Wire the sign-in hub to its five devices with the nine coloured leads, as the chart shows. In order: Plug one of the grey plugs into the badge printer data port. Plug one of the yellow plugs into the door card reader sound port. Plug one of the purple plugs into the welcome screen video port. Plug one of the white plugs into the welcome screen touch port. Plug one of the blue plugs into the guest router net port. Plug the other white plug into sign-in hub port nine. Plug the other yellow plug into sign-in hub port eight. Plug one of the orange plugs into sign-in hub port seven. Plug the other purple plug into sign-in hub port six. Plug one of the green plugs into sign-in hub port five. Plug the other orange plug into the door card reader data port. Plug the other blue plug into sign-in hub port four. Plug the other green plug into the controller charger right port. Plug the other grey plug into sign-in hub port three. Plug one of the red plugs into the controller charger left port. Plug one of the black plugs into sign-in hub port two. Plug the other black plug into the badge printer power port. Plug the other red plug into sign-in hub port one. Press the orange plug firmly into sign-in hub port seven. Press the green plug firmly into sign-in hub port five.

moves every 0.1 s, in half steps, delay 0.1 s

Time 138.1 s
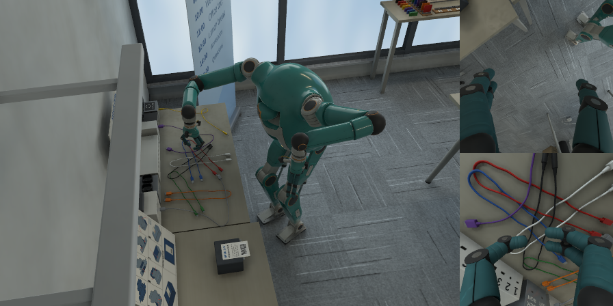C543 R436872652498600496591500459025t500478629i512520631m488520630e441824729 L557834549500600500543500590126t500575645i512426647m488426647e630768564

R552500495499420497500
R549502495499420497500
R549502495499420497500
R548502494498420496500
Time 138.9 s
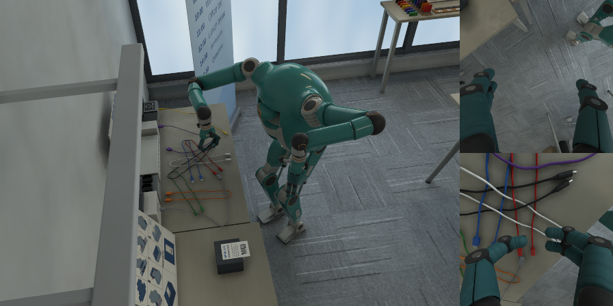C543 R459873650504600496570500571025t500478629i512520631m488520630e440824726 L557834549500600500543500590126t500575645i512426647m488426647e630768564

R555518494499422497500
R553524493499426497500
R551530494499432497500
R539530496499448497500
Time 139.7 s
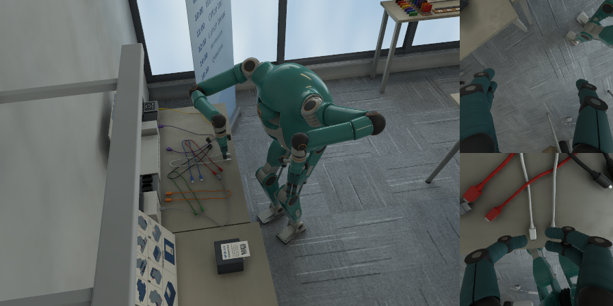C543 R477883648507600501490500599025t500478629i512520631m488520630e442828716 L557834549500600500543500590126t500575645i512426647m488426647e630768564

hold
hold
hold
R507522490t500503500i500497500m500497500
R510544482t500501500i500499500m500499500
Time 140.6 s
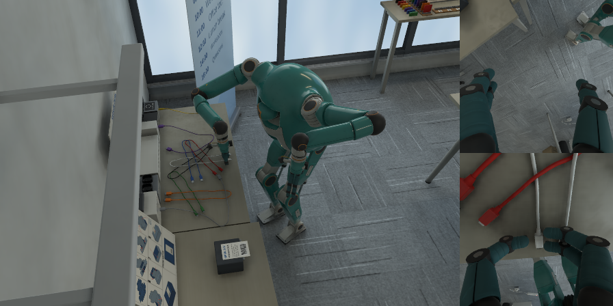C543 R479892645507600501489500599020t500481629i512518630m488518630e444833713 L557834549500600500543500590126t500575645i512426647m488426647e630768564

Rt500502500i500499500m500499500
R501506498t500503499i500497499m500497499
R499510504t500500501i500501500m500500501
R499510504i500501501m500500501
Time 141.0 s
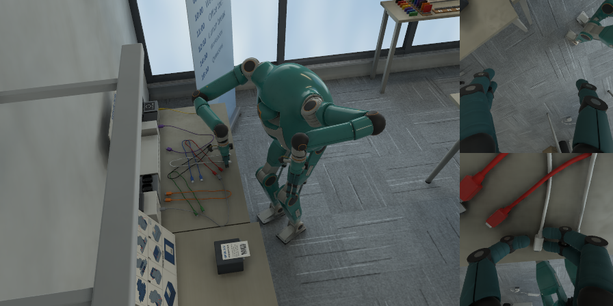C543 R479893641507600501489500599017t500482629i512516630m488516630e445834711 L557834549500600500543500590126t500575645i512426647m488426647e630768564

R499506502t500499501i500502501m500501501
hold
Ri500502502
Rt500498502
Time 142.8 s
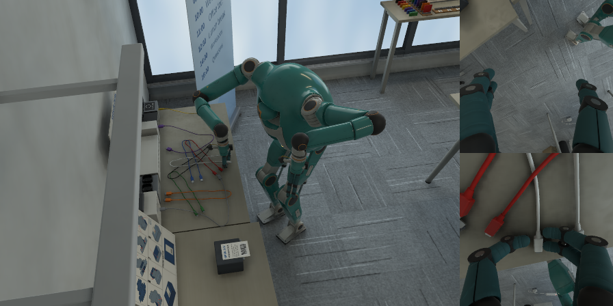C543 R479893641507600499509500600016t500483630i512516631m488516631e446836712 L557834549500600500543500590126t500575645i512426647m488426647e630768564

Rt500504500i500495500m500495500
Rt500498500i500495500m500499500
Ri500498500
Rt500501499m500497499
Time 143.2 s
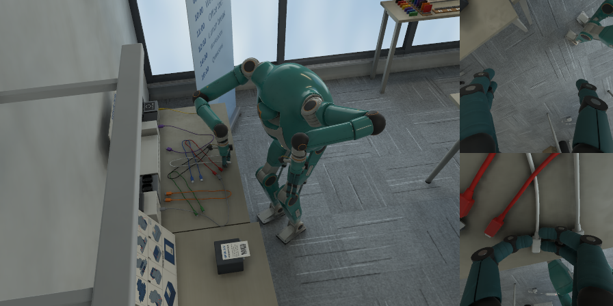C543 R479894642507600499509500600009t500485629i512511630m488512631e446836712 L557834549500600500543500590126t500575645i512426647m488426647e630768564

Rt500505498i500497499m500495498
Rt500507497i500496498m500493497
Rt500507497
R500502500i500496498
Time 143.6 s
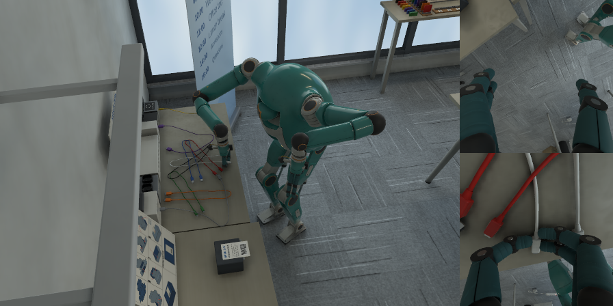C543 R479894642507600499509500600007t500486629i512510629m488511631e446836712 L557834549500600500543500590126t500575645i512426647m488426647e630768564

R500490500
R500478500i500495498
R500462500t500507497
R500454500
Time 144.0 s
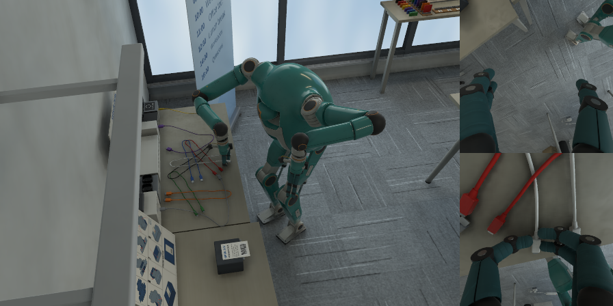C543 R479891642507600499509500600007t500487629i512510630m488511631e445835712 L557834549500600500543500590126t500575645i512426647m488426647e630768564

R498458499
R500472500
R500486500
hold
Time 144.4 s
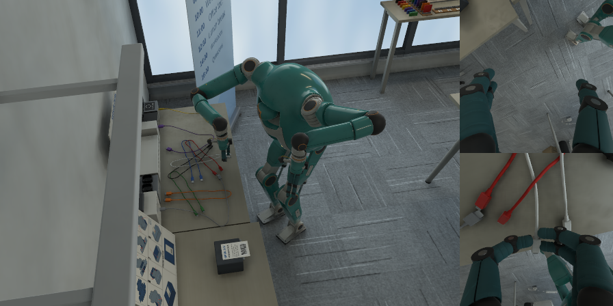C543 R479883642507600499509500600007t500487629i512510630m488511631e444831711 L557834549500600500543500590126t500575645i512426647m488426647e630768564

hold
hold
hold
R495476475500508500500t500510494i500492496m500490495
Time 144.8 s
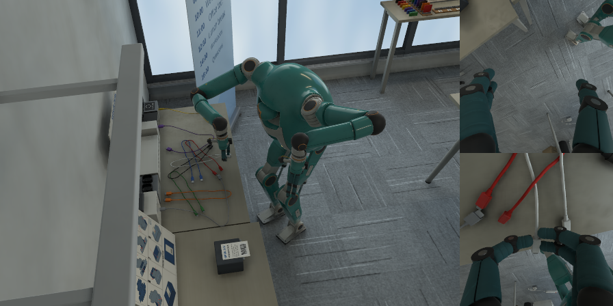C543 R479883642507600499509500600007t500487629i512510630m488511631e444831711 L557834549500600500543500590126t500575645i512426647m488426647e630768564

R487452449500520500500t500511494
R481436436501530503500i500491496
R478430434500538500500t500511493m500489494
R470422438497546493500
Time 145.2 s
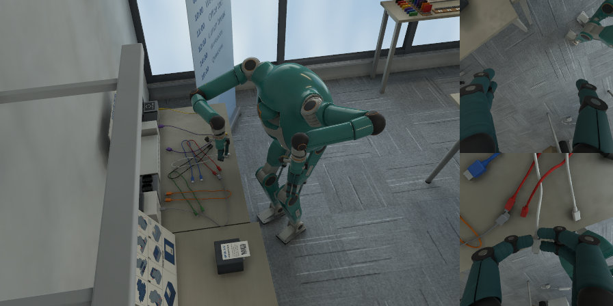C543 R476872631507600498526500597006t500487629i512509630m488511631e444826703 L557834549500600500543500590126t500575645i512426647m488426647e630768564

R464420446494552488500
R458418456488558482500
R451418469483560479500
R446416480479556478500
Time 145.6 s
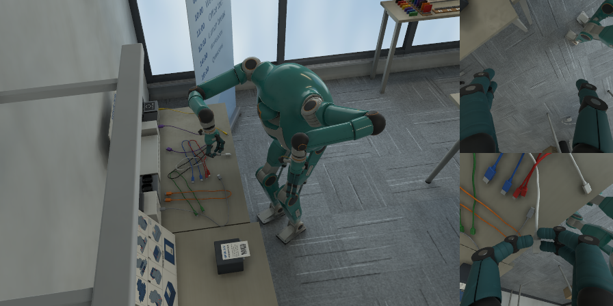C543 R467854620516598487562500578006t500487629i512509630m488511631e443819697 L557834549500600500543500590126t500575645i512426647m488426647e630768564

R443416487475550480500
R441416493472538481500
R444416500470528479500
R449414506466516479500
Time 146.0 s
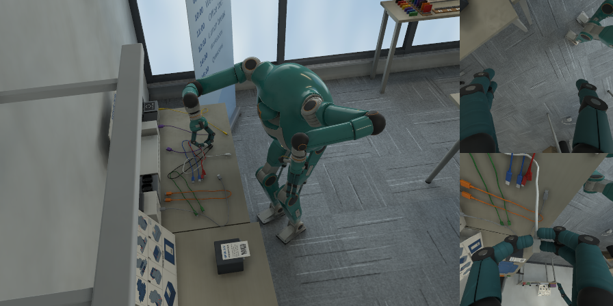C543 R455834617523590462585500553006t500487629i512509630m488511631e440816706 L557834549500600500543500590126t500575645i512426647m488426647e630768564

R453412511463504479500
R460410519463500479500
R467410523464500478500
R473410528463500479500
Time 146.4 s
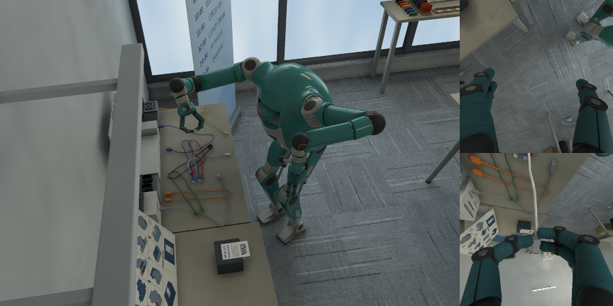C543 R446814620534571439587500549006t500487629i512509630m488511631e438816716 L557834549500600500543500590126t500575645i512426647m488426647e630768564

R477408533463500479500
R482414533468500480500
R484422530473500483500
R488440524479500488500
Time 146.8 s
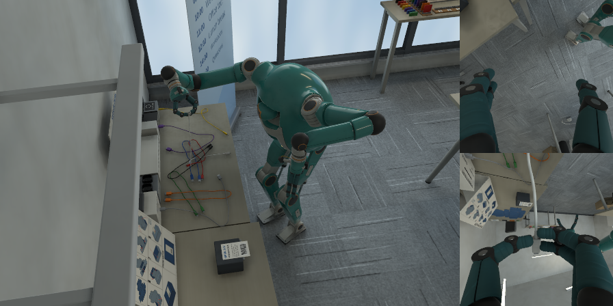C543 R441794627543547423587500549006t500487629i512509630m488511631e438817722 L557834549500600500543500590126t500575645i512426647m488426647e630768564

R491458516484500491500
R495478507
R499494502
hold
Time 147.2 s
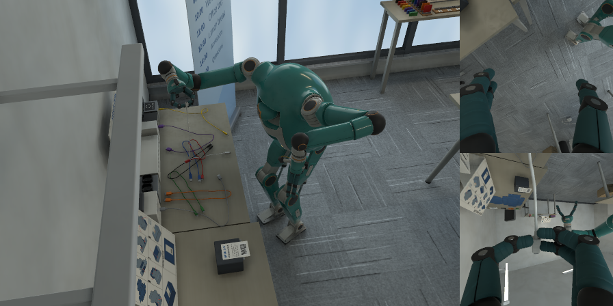C543 R439786630545538419587500549006t500487629i512509630m488511631e439818724 L557834549500600500543500590126t500575645i512426647m488426647e630768564

hold
R500500500
hold
hold
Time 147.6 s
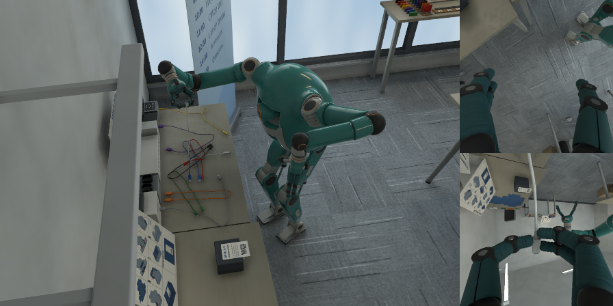C543 R439786630545538419587500549006t500487629i512509630m488511631e439818724 L557834549500600500543500590126t500575645i512426647m488426647e630768564

hold
hold
hold
hold
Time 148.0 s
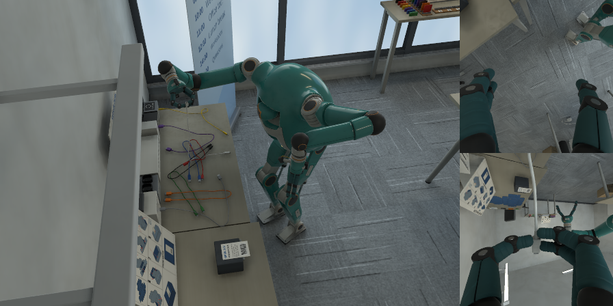C543 R439786630545538419587500549006t500487629i512509630m488511631e439818724 L557834549500600500543500590126t500575645i512426647m488426647e630768564

hold
hold
R501476503493500495500
R502450504486500493500
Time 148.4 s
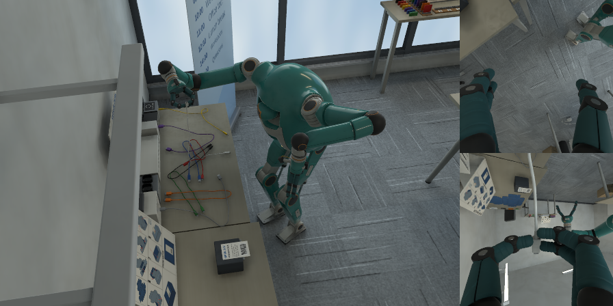C543 R439785630546537419587500549006t500487629i512509630m488511631e439818724 L557834549500600500543500590126t500575645i512426647m488426647e630768564

R501438506482500490500
R501438506482500490500e498488496
R501438506484500491500
R503438507488500492500
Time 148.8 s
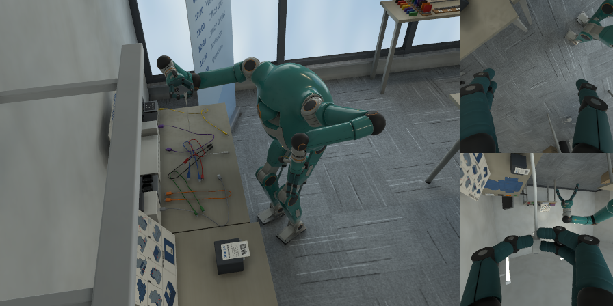C543 R440771632548523415587500549006t500487629i512509630m488511631e438816723 L557833549500600500543500590126t500575645i512426647m488426647e630768564

R503436507492500494500
R501436506495502497500
R501436506
R501436506
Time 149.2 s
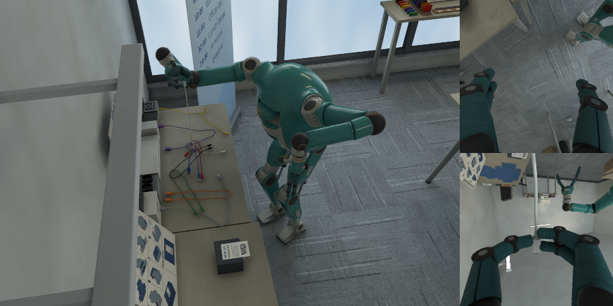C543 R440757633548517414587500549006t500487629i512509630m488511631e437810720 L557834549500600500543500590126t500575645i512426647m488426647e630768564

R501438506
R501436506
R503436507499502502500
R503438507
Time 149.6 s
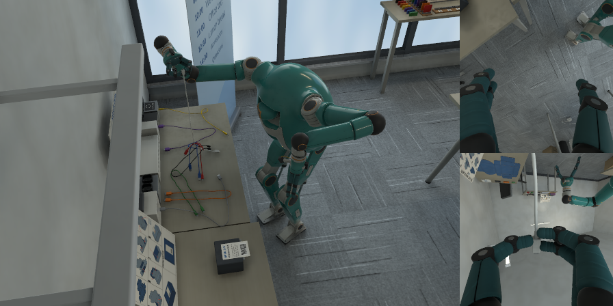C543 R441743634548517414587500549006t500487629i512509630m488511631e437799717 L557834549500600500543500590126t500575645i512426647m488426647e630768564

R501448506e502454497
R501462503
R501480503
hold
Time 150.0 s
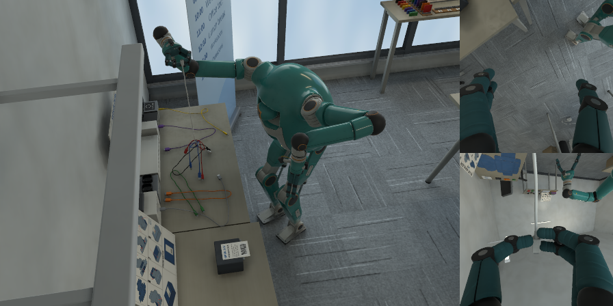C543 R441733635548517414588500548006t500487629i512509630m488511631e437789715 L557834549500600500543500590126t500575645i512426647m488426647e630768564

R500500500
hold
hold
hold
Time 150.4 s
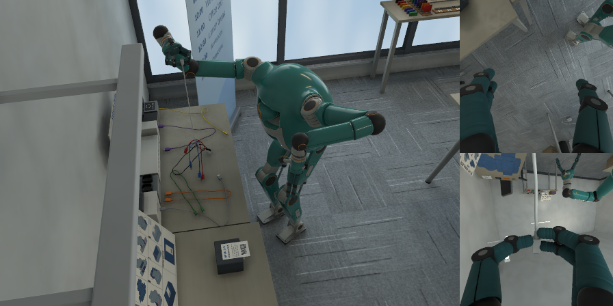C543 R441733636547517414588500548006t500487629i512509630m488511631e437789715 L557834549500600500543500590126t500575645i512426647m488426647e630768564

R500470500
R500440500
R500426500
R499428497
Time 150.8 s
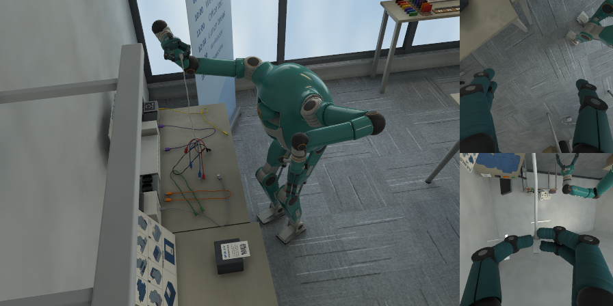C543 R441725636548517414587500548006t500487629i512509630m488511631e438783713 L557833549500600500543500590126t500575645i512426647m488426647e630768565

R500442500
R499466502
R498526499
R500568500
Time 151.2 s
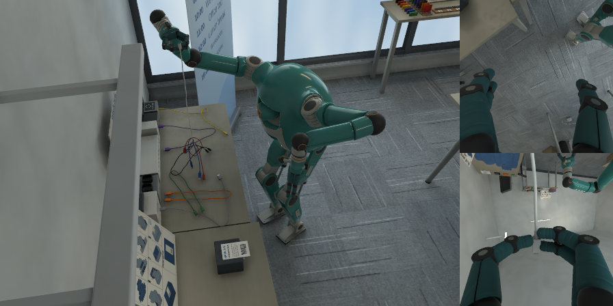C543 R441715636548517414587501549006t500487629i512509630m488511631e442771709 L557834549500600500543500590126t500575645i512426647m488426647e630768564

R497518501
R499446502
R507484500e504480505
R504554498
